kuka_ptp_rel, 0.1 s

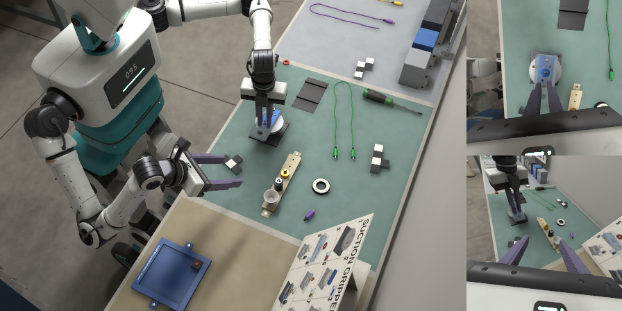R joints 38 24 -14 120 -114 95 -12, 487 -76 177, 37 68 -63, 88 -48 0, 80. L joints 87 42 -82 103 -91 96 167, 459 185 83, 0 0 -100, 96 28 0, 16. Torso joints 354. Base. Camera 906 -639 1243, -33 47 -82, 86 50 -6

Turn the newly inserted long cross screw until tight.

R: PTP_REL {A1 -0.01, A2 0.01, A3 0.01, A4 0.05, A5 0.01, A6 0.01, A7 0.02}
L: PTP_REL {A1 0.01, A2 0.00, A3 0.00, A4 0.04, A5 0.00, A6 0.00, A7 0.05}
L: GRIP(0.0)
